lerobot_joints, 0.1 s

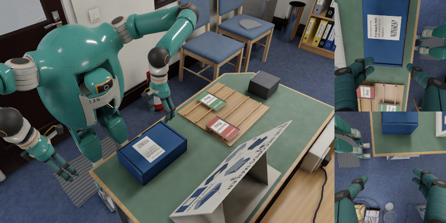R joints 99 99 -82 116 116 -73 36, 399 -310 196, 10 26 -96, 99 -1 10, 100, tips 0 -59 145, 12 58 147, -12 58 147. L joints 109 56 -83 108 -76 76 -107, 435 78 174, 7 -11 -99, -100 1 -7, 72, tips 0 45 146, 12 -44 147, -12 -44 146. Torso joints 478. Base. Camera 971 -379 847, -53 49 -69, 70 71 -4
{"right_j1.pos": 99.3, "right_j2.pos": 98.8, "right_j3.pos": -82.1, "right_j4.pos": 116.1, "right_j5.pos": 115.7, "right_j6.pos": -73.2, "right_j7.pos": 36.3, "right_grip.pos": 79, "right_thumb_x.pos": 0.0, "right_thumb_y.pos": -59.0, "right_thumb_z.pos": 145.3, "right_index_x.pos": 11.5, "right_index_y.pos": 57.7, "right_index_z.pos": 146.8, "right_middle_x.pos": -11.5, "right_middle_y.pos": 57.7, "right_middle_z.pos": 146.6, "left_j1.pos": 108.7, "left_j2.pos": 56.0, "left_j3.pos": -83.5, "left_j4.pos": 107.6, "left_j5.pos": -75.6, "left_j6.pos": 76.2, "left_j7.pos": -107.4, "left_grip.pos": 57, "left_thumb_x.pos": 0.0, "left_thumb_y.pos": 45.3, "left_thumb_z.pos": 145.5, "left_index_x.pos": 11.5, "left_index_y.pos": -44.0, "left_index_z.pos": 146.5, "left_middle_x.pos": -11.5, "left_middle_y.pos": -43.8, "left_middle_z.pos": 146.4, "t1.pos": 478.4, "forward.pos": 0.0, "left.pos": 0.0, "turn_left.pos": 0.0}

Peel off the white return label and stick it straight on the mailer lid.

{"right_j1.pos": 99.5, "right_j2.pos": 98.8, "right_j3.pos": -82.0, "right_j4.pos": 116.2, "right_j5.pos": 115.7, "right_j6.pos": -73.4, "right_j7.pos": 36.4, "right_grip.pos": 79, "right_thumb_x.pos": 0.0, "right_thumb_y.pos": -58.6, "right_thumb_z.pos": 145.1, "right_index_x.pos": 11.5, "right_index_y.pos": 57.8, "right_index_z.pos": 146.6, "right_middle_x.pos": -11.5, "right_middle_y.pos": 57.4, "right_middle_z.pos": 146.2, "left_j1.pos": 107.4, "left_j2.pos": 66.7, "left_j3.pos": -81.8, "left_j4.pos": 114.7, "left_j5.pos": -74.3, "left_j6.pos": 74.8, "left_j7.pos": -110.9, "left_grip.pos": 57, "left_thumb_x.pos": 0.0, "left_thumb_y.pos": 45.9, "left_thumb_z.pos": 145.8, "left_index_x.pos": 11.5, "left_index_y.pos": -44.0, "left_index_z.pos": 146.6, "left_middle_x.pos": -11.5, "left_middle_y.pos": -43.7, "left_middle_z.pos": 146.5, "t1.pos": 477.9, "forward.pos": -0.2, "left.pos": 0.1, "turn_left.pos": 0.0}
